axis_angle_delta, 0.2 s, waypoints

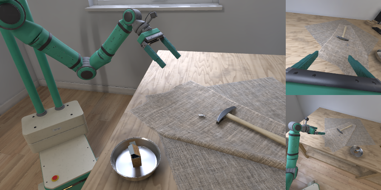R 381 578 142, 73 29 -62, 41 -91 7, 128. Camera 1071 68 519, -74 38 -55, 49 87 -6

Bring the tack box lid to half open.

done
